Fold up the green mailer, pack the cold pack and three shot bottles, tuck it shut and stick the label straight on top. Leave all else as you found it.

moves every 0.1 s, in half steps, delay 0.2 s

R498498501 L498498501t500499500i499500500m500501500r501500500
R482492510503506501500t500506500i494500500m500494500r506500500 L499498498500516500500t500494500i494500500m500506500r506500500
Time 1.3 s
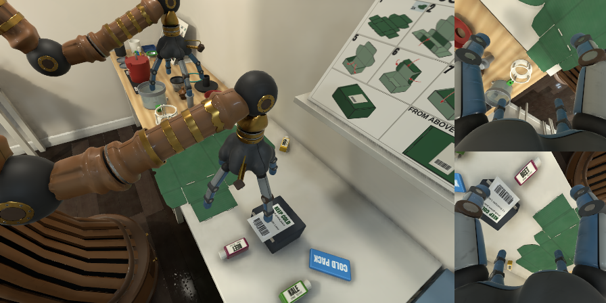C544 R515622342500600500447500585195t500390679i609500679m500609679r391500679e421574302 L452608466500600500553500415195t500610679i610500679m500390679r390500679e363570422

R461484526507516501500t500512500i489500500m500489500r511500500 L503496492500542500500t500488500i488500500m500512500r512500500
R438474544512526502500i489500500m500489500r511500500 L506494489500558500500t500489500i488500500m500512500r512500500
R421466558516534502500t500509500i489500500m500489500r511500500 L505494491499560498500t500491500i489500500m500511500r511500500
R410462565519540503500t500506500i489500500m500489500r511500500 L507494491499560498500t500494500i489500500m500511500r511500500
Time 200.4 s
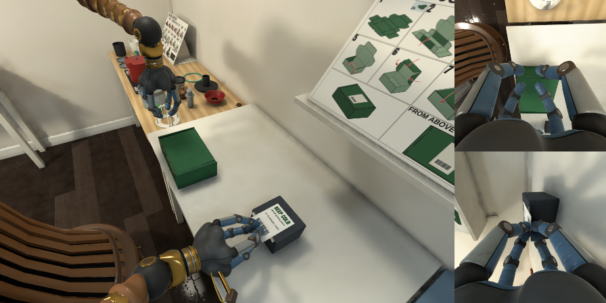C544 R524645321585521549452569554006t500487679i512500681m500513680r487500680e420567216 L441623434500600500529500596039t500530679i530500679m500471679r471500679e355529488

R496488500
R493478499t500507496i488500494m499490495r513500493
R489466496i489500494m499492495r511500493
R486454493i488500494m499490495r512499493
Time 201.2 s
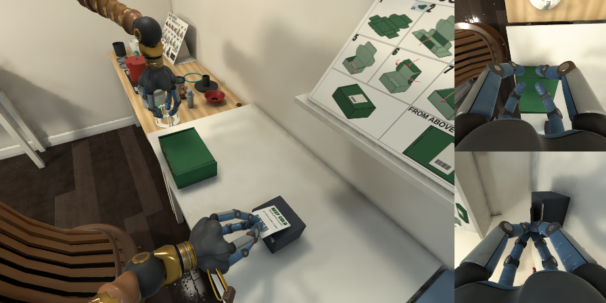C544 R522635320585521548452569554003t500489679i511500680m500512679r489500680e419563210 L441623434500600500529500596039t500530679i530500679m500471679r471500679e355529488

R492472497
R496490500
hold
hold
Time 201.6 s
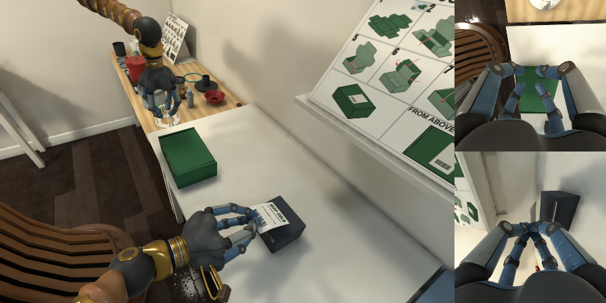C544 R520626318585521548452569554003t500489679i511500679m500512679r489500680e418557205 L441623434500600500529500596039t500530679i530500679m500471679r471500679e355529488

hold
Ri491500495m499493496
R498496501
hold
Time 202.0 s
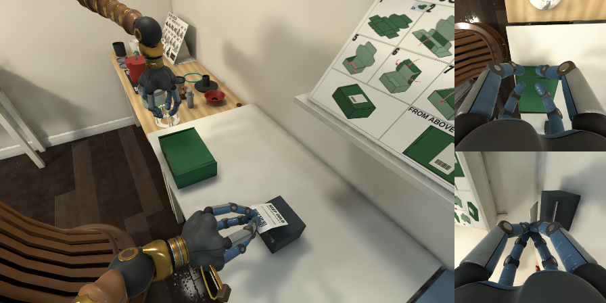C544 R520626318585521549452569554003t500489679i511500679m500512679r489500680e418558205 L441623434500600500529500596039t500530679i530500679m500471679r471500679e355529488

hold
R496498502
hold
hold
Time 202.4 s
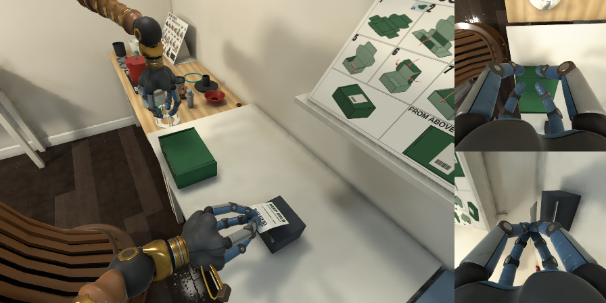C544 R520626318585521549452569554003t500489679i511500679m500512679r489500680e418557205 L441623434500600500529500596039t500530679i530500679m500471679r471500679e355529488

R479496522500502500500
R457496547
R436496569499502498500
R425498583
R420500591500502500500
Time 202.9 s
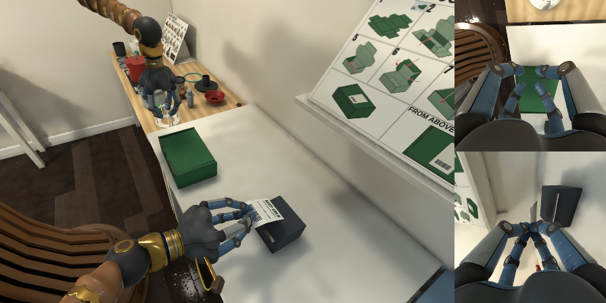C544 R515626323585521548452569555003t500489679i511500679m500512679r489500680e418560207 L441623434500600500529500596039t500530679i530500679m500471679r471500679e355529488

R418502594500502500500e488560558
R421502595
R420500593499502498500
R420496593t500507497r511499494e483560573
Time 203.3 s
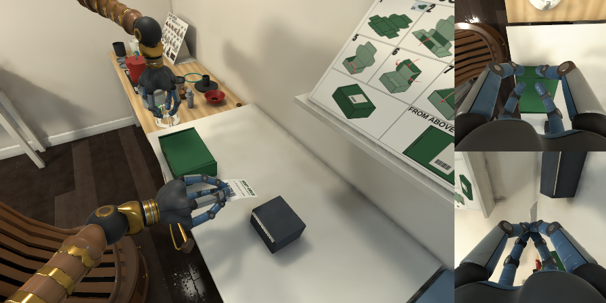C544 R499626342586521547453569555003t500489679i511500679m500512679r489500680e416570216 L441623434500600500529500596039t500530679i530500679m500471679r471500679e355529488

R420496593502502499500e476560576
R422496592t500508496i491501495e475556578
R422496592t500507496e472552582 L502498495
R423500594e467550586 L519500479
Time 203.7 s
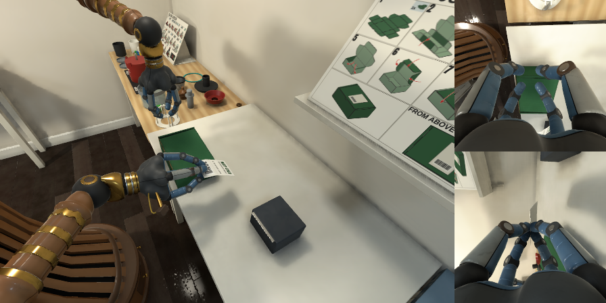C544 R481626362587520545455570556003t500489679i511500679m500512679r489500680e412583231 L441623434500600500529500596039t500530679i530500679m500471679r471500679e355529488

R425506593501500502500e463548590 L538500457
R432520584e459542587 L560498437
R443532570499500503500 L574498425500502500500
R464538544495500513500e484518553 L579498416e595504437
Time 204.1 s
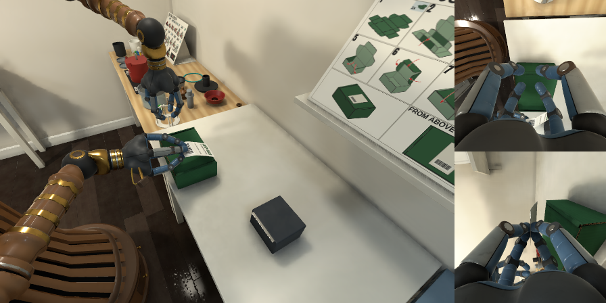C544 R465626383587520545455569556003t500490679i511501679m500512679r489501680e405594249 L446623429500600500529500596039t500530679i530500679m500471679r471500679e361530486

R484538518488500527500t500507496i491500495r512498493e509504527 L578502414e593502432
R492530501483498536500t500508495i490500494m498491495r513498492e530494513 L575514417
R494522496482498538500t500509495i488500494m498490495r514498492e526494510 L564532427
R495510498487500525500t500508495i488500493m499489494r515498491e510498509 L537552454
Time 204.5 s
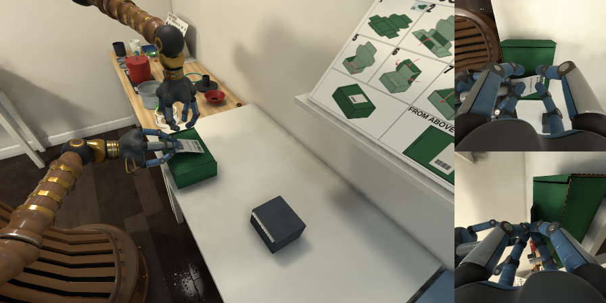C544 R456635394585531543449567553003t500490679i511501679m500512679r489501680e401598260 L463623413499600499530501595039t500530679i530500679m500471679r471500679e381531473

Re501502506 L509564481
R497498499499500503500t500507496i490500494m499491495r513498493 L497558497
Rt500506497i492500496m499493497r511498494 L494544502
R497498499 L496530502
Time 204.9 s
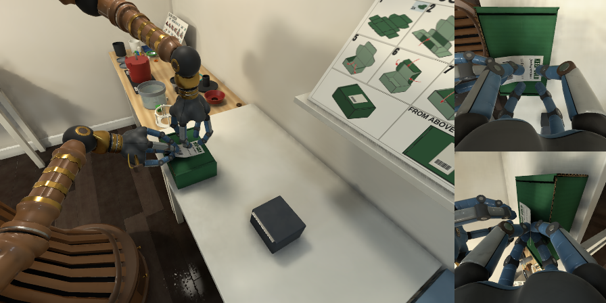C544 R455639393578549540437562547003t500490678i511501679m500512679r489500680e404597262 L473634402499600500530501595039t500530679i530500679m500471679r471500679e391536461

Rt500506497 L498522501
Rt500507496i490500494m499491495r512500493 L497516499i500501500
Rt500508496i488500494m499490494r513500493
Rt500508495i487499493m498489493r514500492 Lt500502501m500499500r498501501
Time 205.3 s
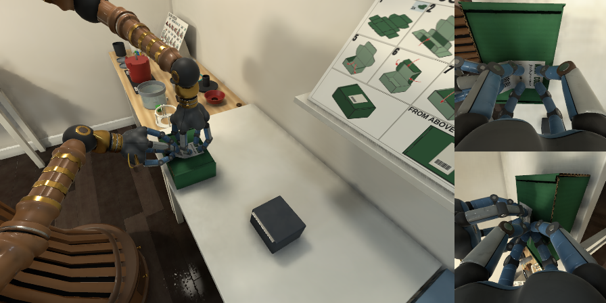C544 R455639393577550540436561547003t500489679i512501680m500512679r489500680e404597262 L472640402500600500530500595038t500528678i530499679m500471679r471499678e390540459

Lt500503501
Li500501500
hold
R499500498i488499493r515500491 Lt500504502i500501501r497501502
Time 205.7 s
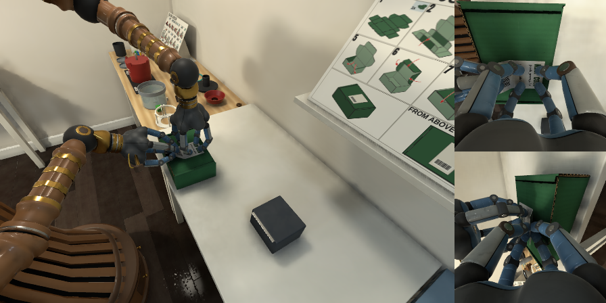C544 R455639393577550539436561547003t500489679i511501680m500512679r489500680e404597262 L472640402501600500530500596038t500528678i530500678m500471678r472499678e390540459

Rm499489494 Lm499498501
hold
Li501501501m500499501r496501502
Lt500504503
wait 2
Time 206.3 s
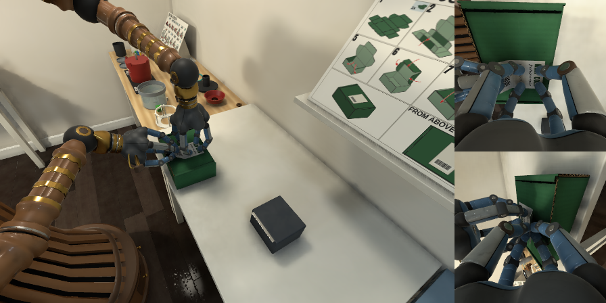C544 R455639393577550540436561547003t500490678i511501679m500512679r489500680e404597262 L472640402500600500530500595039t500529678i529500679m500470679r471500678e390540459

Lt500505502r496501502
Ri489499494m500491495r513500492
R497498499t500503498i495500497m500496497r506501496 Lt500506502r495501502
R496494500t500499500i501500500m501501500r499501500 Lt500506503
Rt500498500i502500500m501502500r498501500
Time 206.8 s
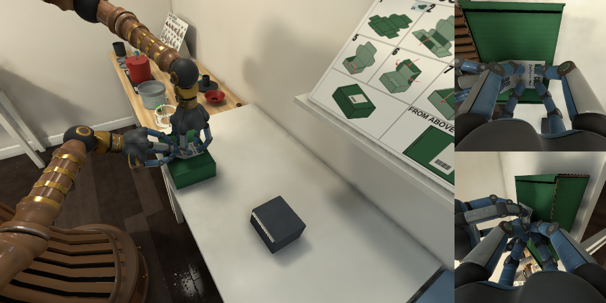C544 R456639393577550540436561547003t500490678i511501679m500512679r489500679e404597262 L472640402501600500530500595039t500529678i529501679m500470679r471500678e390540459

Rt500497500i502500500m500502500r497501500 Li501500500
R496496500t500497500i502500500m500502500r497500500
Rt500496500i503500500m500504500r497500500 Lt500507503r494500503
Rt500496500i506499499m500506500r495499500 Li501499500m500499500
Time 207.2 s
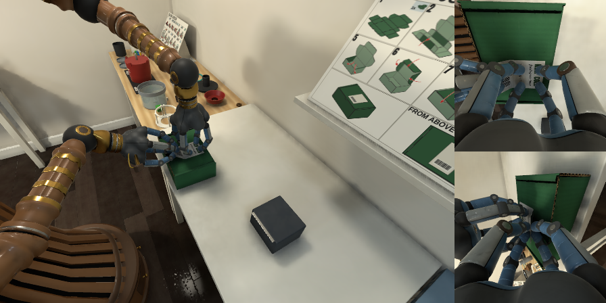C544 R455638394577550540436561547008t500487679i514502680m501514679r487501680e404597262 L472640402501600500530500595039t500529678i530501679m500470679r471500678e390540459

Ri505498498 Li500499500
Ri505497499m499505500r498499500
Rm498505501r499499500 Lt500507504
Rm498506501 Lt500508504r493500503
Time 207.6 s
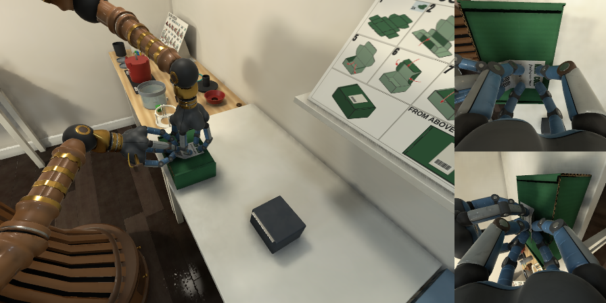C544 R455638394577550540436561547014t500483679i516501678m501517678r482501679e404597262 L472640402501600500530499595039t500529678i530500679m500470679r471500678e390540459

Ri504499501m499506502 Lm500501500
R497500497i504499501 Lr493500503
Rm501505502
R489500496m502504502
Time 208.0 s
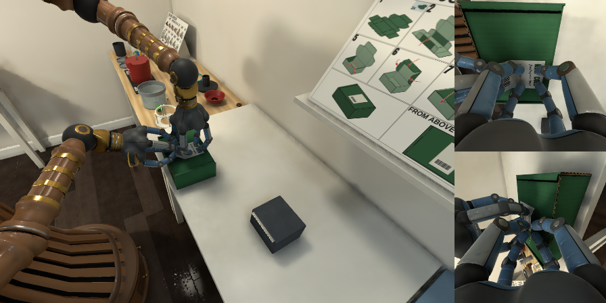C544 R455638394577550540436561547017t500482679i518499678m498519678r482500679e404597262 L472640402501600501530499595039t500529679i530500679m500470679r471500679e390540459

R478500490i502501501m503503502 Lt500509503r493499503
R461500480i501502501e532486488
R444502472i501502502m504502502e546480487 Lm500499500r492499503
R449492457497500503500i498501501m501497500e556474478 Lt500509504
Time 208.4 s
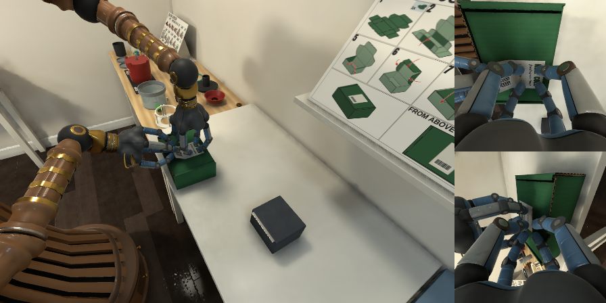C544 R452638392577550540436561547019t500482679i520498678m499521679r482500679e405597261 L472640402501600501530499595039t500529679i530500679m500471679r471501679e390540459

R464480437495500509500i497500500m500496499e552468460
R494468424491500515500m499495498e546462441
R523460416489500520500m499497499e539458429 Lr492498503
R539454414488500523500e537452423 Lt500510504
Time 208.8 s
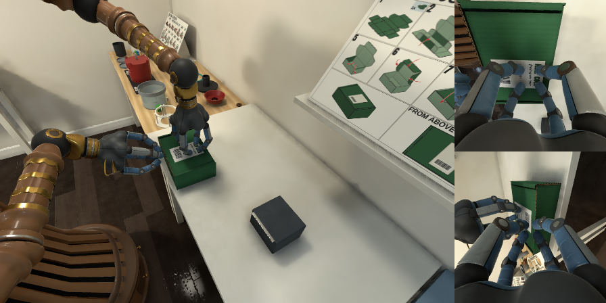C544 R443635381575554539433559545018t500482679i519500679m501520680r482500679e417591255 L472640402501600500530499595040t500529678i530500679m500470679r471501679e390540459

R543452414488502523500e530448424
R542454416488502523500e526446428 Lr492498503
R541456419488500523500e522446430
R535460429491500519500e516452441
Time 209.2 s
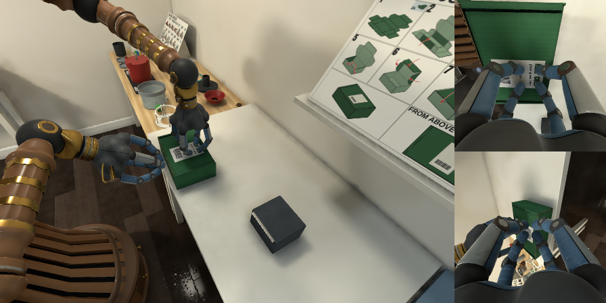C544 R451626362565568534425552541016t500482679i518500679m500518679r482500679e425580239 L472640402501600501530499596040t500529679i530500679m500470679r471501679e390540459

R528468444491502515500e511462456 Lr491497504
R518480466493502509500 Lt500510504
R507490486
hold
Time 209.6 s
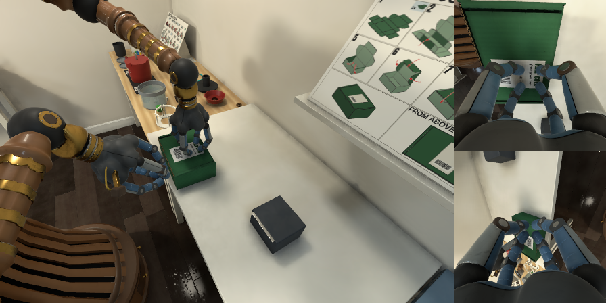C544 R458619348556578529419544538015t500482679i518500679m500518679r482500679e429570225 L472640402501600501530499596040t500530679i530500679m500470679r471501679e390540459

hold
hold
Lr491496504
R500500500
hold
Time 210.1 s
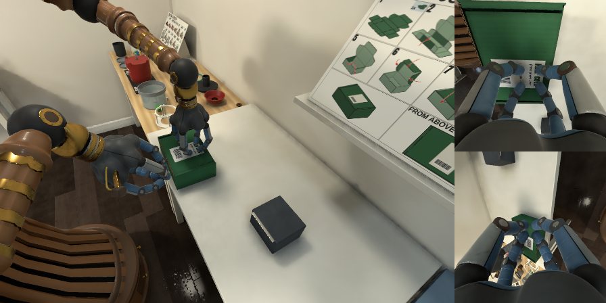C544 R458618347555579528418544538015t500482679i518500679m500518679r482500679e429568224 L472640402501600500530499596040t500530679i530500679m500470679r471501679e390540459

R501500502
Lt500509504
R498500501 L497516503499502503500
hold
Rt500496500i503500499m500504500r497500499 L494510501
Rt500491500i509500499m500509500r491500499 L485490496r490496504
Rt500486500i514500500m500514500r486500500 L472472490
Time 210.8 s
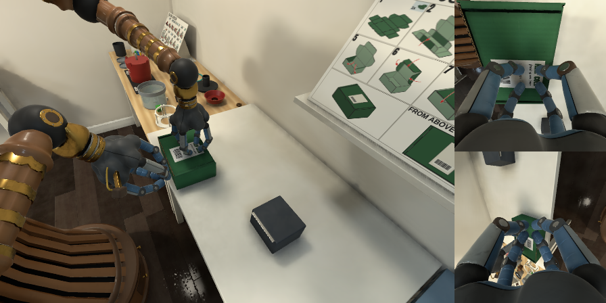C544 R458619347555579528418544538015t500482679i518500679m500518679r482500679e429568224 L472640402501600501530499595040t500529679i530500679m500470679r471500679e390540459

Rt500487500i515500500m500514500r485500500 L453470481t500500499r498499500
Ri510500501r490500501 L439484474t500494497r506502497
L451512477t500493497r508503497
L473528488t500494498e496514495
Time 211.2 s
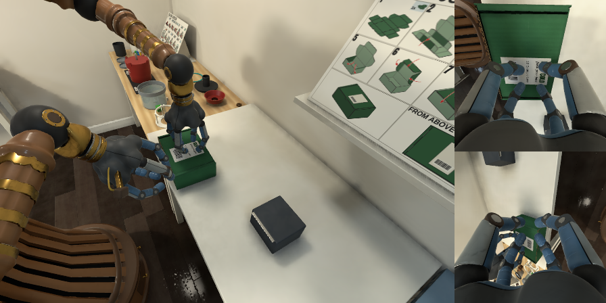C544 R459619347555579528418544538040t500469679i529500678m500529678r471500678e429568224 L467636399500600500530500595048t500538682i530500679m500470679r462497682e388539462

L488532497t500497499e501512491
Rm500501500 L495526498r502501499e499512492
Le500506496
L494512501
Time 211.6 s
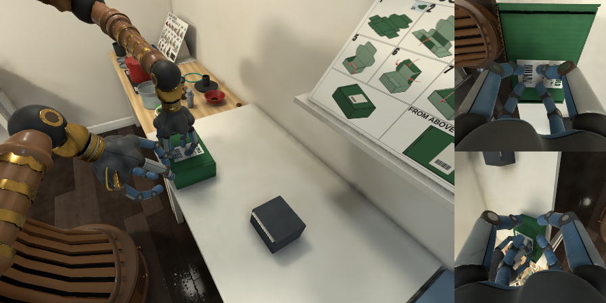C544 R458619347555579528418544538048t500466678i534500679m500534679r466500679e429568224 L460640396500600500530500595041t500530679i530500679m500470679r469500679e385542463

hold
Lt500501501
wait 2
L494486501t500506501i504501500m500496500r495501501
L491460504499498503500t500513501i511501500m500489500r488502501
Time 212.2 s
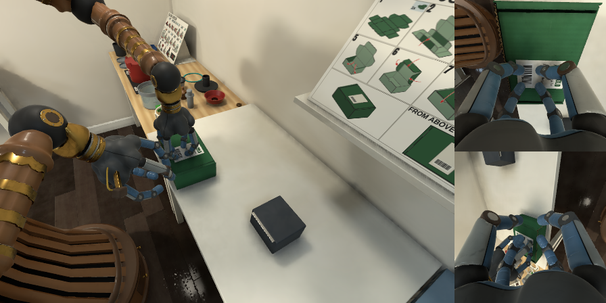C544 R458619347555579528418544538049t500466678i534500679m500535679r466500679e429568224 L461641396501600501530499595040t500529678i530500679m500470679r470499678e385542463

L478432520498490501500t500511500i510500500m500490500r489500500
L458420540498480501500t500506500i507500500m500493500r493500500
L439436565498466501500t500501500m500498500r498499500e435478563
L425458584498458501500t500499500e416488567
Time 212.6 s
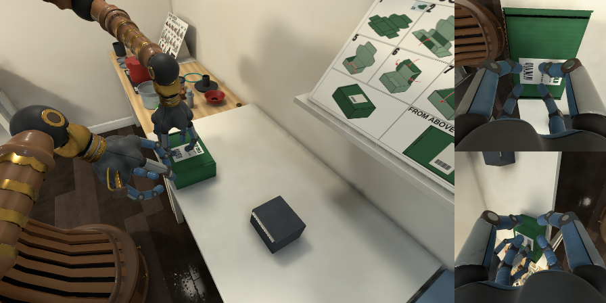C544 R459619347555579528418544538049t500466678i534500679m500535679r466500679e429569224 L459633397500600500527500596058t500539679i538500679m500462679r462501679e383539466

L418468594501454502500e401496564
L418472594501452502500e396498558
L422472588501454502500
L426474582499458503500
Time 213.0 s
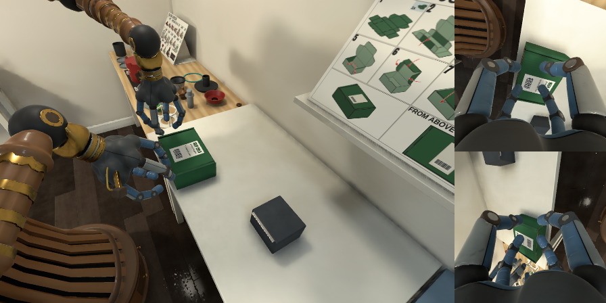C544 R458619347555579528418544538049t500466678i534500679m500535679r466500679e429568224 L444622414501600500498500600061t500540679i540500679m500460679r460500679e365536481

L440478567499466503500
L456484549501474502500
L476492526
L492498508501496502500
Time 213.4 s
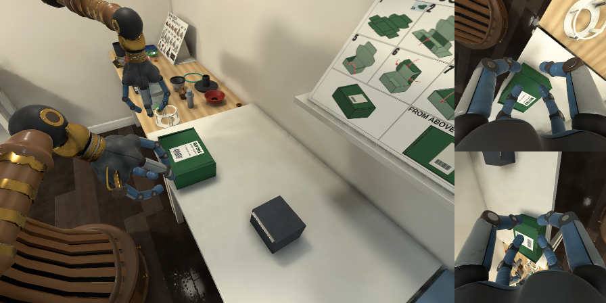C544 R458619347555579528418544538049t500466678i534500679m500535679r466500679e429568224 L429616431501600499468501595060t500540679i540500679m500460679r460500679e342536490

hold
L499498498
hold
hold
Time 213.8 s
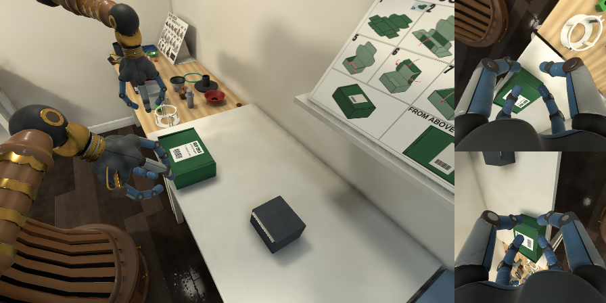C544 R458619347555579528418544538049t500466678i534500679m500535679r466500679e429569224 L426616434501600499462501592060t500540679i540500679m500460679r460500679e338536491

hold
hold
L499498498
hold
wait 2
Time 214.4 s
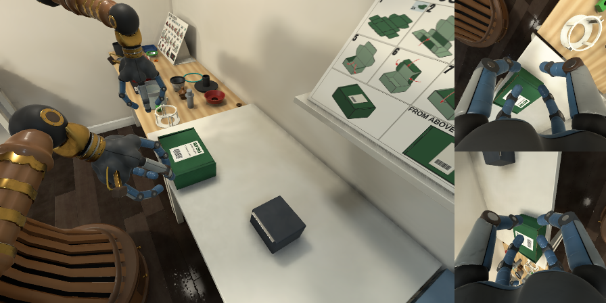C544 R458619347555579528418544538049t500466678i534500679m500535679r466500679e429569224 L426615434500600500462500592060t500540679i540500679m500460679r460500679e338536491

hold
hold
hold
hold
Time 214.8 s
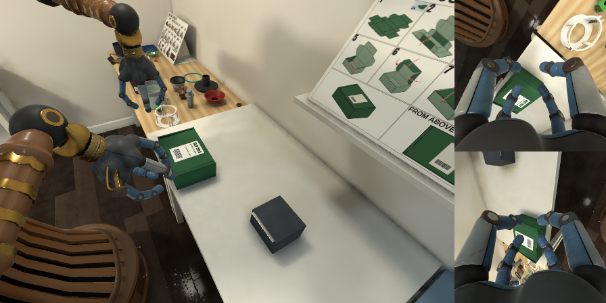C544 R458619347555579528418544538049t500466678i534500679m500535679r466500679e429569224 L426615434500600500462500592060t500540679i540500679m500460679r460500679e338536491

hold
hold
hold
